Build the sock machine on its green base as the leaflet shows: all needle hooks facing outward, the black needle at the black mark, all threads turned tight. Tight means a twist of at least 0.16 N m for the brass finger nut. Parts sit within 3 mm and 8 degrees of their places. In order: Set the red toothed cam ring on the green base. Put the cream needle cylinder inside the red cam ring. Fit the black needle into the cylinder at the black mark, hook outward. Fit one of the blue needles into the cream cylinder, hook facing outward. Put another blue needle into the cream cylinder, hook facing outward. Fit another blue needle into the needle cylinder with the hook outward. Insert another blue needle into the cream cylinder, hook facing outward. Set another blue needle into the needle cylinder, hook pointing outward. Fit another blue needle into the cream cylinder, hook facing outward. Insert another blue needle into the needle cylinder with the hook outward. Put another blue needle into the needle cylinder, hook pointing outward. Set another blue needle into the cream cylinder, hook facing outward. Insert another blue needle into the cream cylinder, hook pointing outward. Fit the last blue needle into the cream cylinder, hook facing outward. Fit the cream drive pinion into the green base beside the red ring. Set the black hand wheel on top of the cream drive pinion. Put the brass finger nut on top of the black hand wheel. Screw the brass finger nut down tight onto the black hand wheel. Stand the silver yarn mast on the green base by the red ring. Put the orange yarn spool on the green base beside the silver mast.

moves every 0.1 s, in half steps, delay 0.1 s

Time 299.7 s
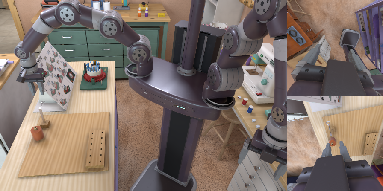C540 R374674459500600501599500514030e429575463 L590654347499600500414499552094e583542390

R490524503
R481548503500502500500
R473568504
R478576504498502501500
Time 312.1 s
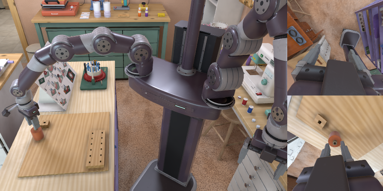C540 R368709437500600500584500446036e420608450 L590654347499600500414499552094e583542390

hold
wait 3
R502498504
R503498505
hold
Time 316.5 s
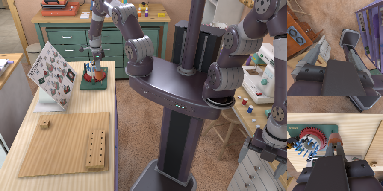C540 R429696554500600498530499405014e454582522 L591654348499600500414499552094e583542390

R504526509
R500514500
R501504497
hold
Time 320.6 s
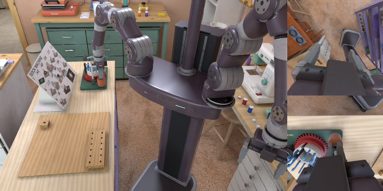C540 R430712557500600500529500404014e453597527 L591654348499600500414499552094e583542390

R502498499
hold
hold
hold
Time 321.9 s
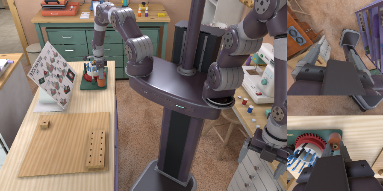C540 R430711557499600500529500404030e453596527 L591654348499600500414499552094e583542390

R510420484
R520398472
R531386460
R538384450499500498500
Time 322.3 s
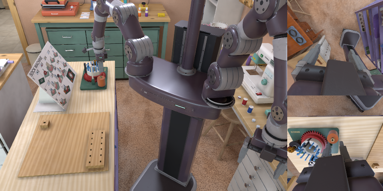C540 R433694553499600500529501404030e456583523 L590654348499600500414499552094e583542390

R542388446
R539402447
R532420457
R522440469
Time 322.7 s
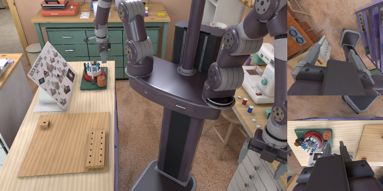C540 R441672542499600501529501404030e465562510 L591654348499600500414499552094e583542390

R514462479
R508480489
R503492496
hold
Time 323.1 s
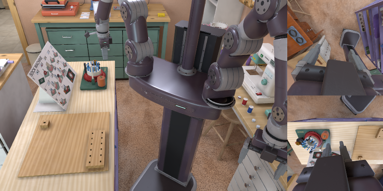C540 R444665539499600500529500404030e470555504 L591654348499600500414499552094e583542390

hold
hold
hold
hold
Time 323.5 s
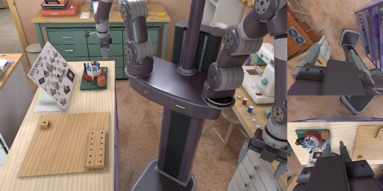C540 R444665539500600500529500404030e470555504 L591654348499600500414499552094e583542390

hold
hold
hold
hold
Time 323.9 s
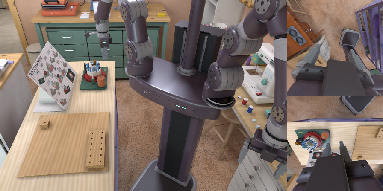C540 R444665539500600500529500404030e470555504 L591654348499600500414499552094e583542390

done
